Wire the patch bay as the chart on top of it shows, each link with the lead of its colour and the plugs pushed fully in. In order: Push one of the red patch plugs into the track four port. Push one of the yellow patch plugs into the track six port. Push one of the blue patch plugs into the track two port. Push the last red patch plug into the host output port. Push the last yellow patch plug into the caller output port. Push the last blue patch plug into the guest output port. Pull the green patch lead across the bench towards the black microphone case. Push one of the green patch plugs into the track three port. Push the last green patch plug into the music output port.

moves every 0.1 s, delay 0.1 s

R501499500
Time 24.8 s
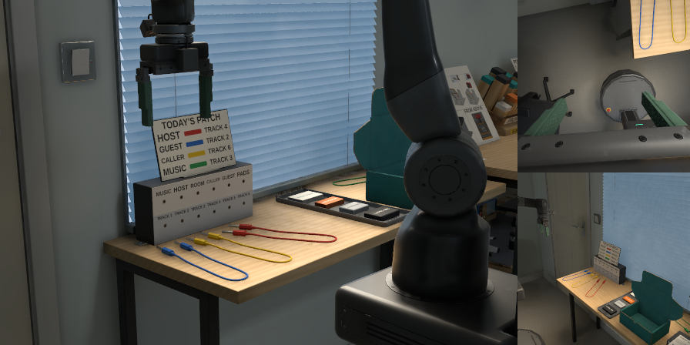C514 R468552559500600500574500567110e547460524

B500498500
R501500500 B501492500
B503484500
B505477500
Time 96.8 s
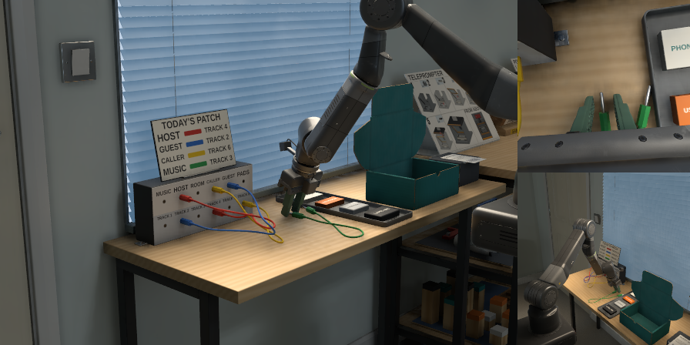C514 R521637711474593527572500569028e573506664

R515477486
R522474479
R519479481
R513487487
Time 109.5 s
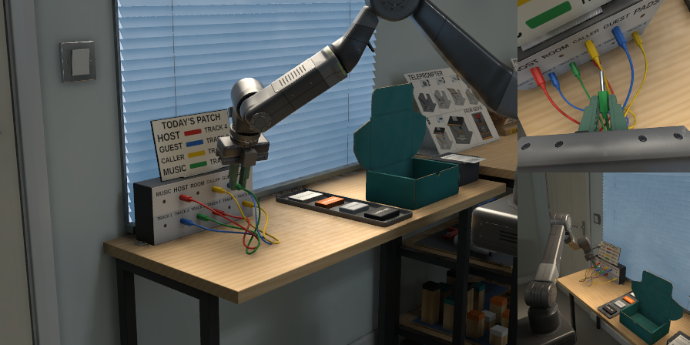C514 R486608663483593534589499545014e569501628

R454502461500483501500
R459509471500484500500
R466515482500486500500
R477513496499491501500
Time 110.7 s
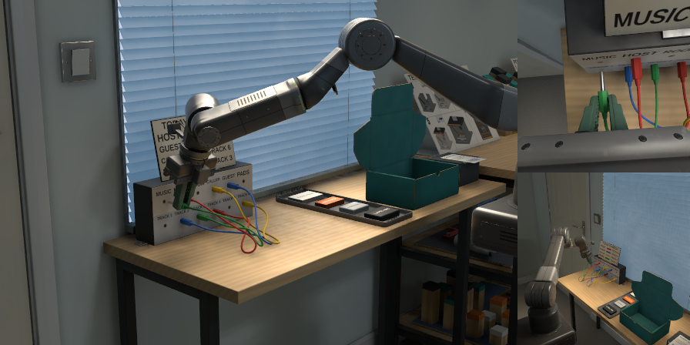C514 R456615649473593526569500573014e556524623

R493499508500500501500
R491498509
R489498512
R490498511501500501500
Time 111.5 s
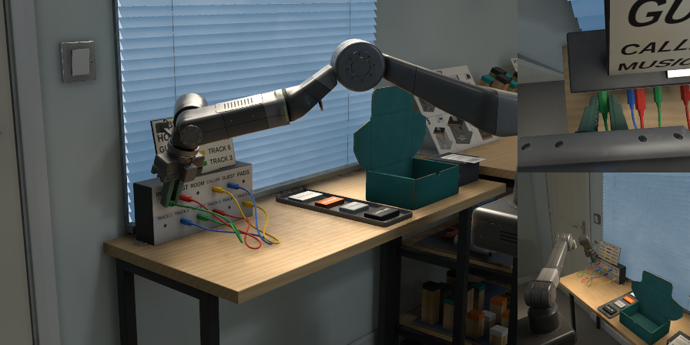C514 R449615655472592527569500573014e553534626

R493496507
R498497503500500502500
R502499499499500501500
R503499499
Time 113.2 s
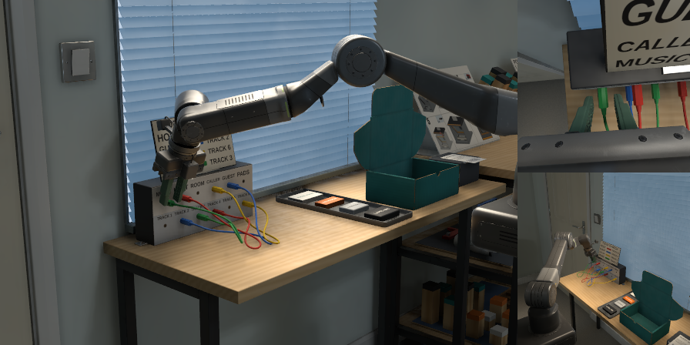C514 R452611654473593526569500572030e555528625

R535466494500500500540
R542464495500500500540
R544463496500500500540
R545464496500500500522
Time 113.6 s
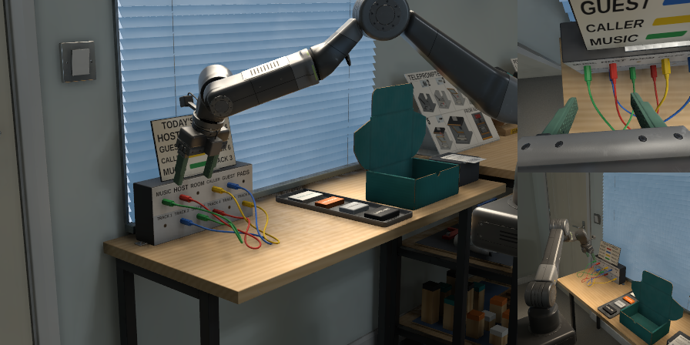C514 R469596651472593526569500573098e568503624

R544466496
R541467496
R532473497
R522482498
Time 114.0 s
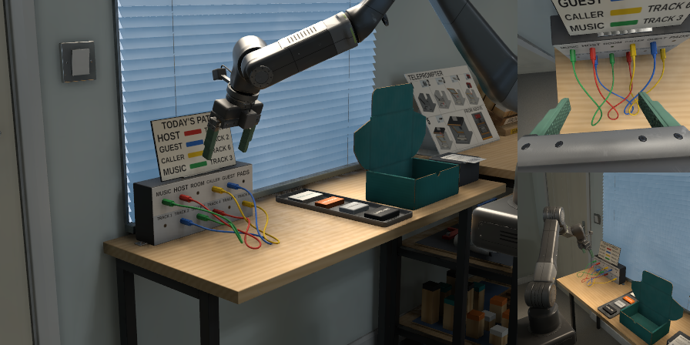C514 R484583650472592526569500573100e580488624

R512491499
R505496500
hold
hold
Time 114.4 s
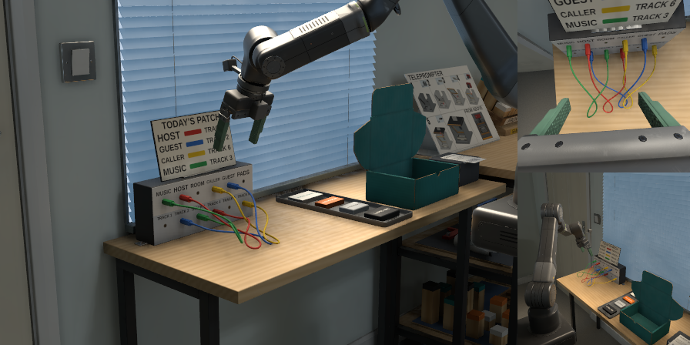C514 R489580649473593526569500572100e586483623

hold
hold
hold
hold
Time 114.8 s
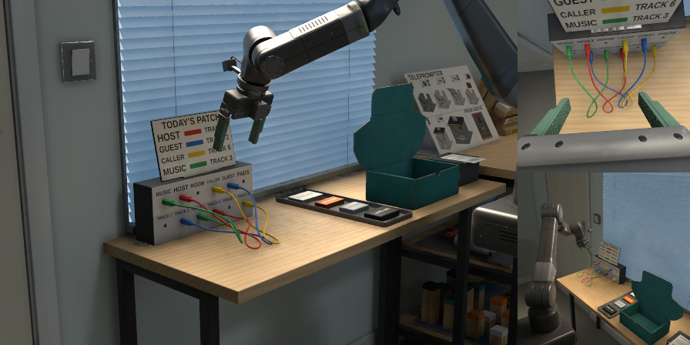C514 R488580649473593526569500572100e586483623

hold
hold
hold
hold
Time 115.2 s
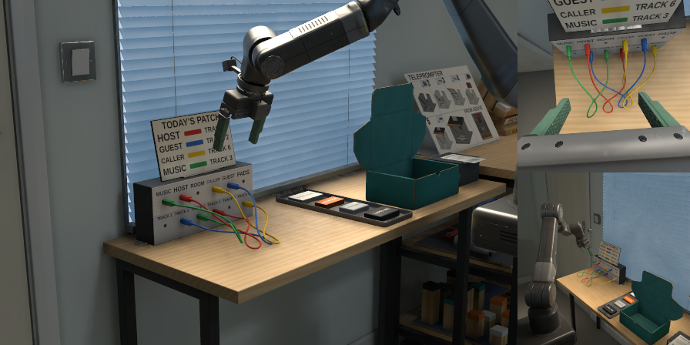C514 R488580649473593526569500572100e586483624

done
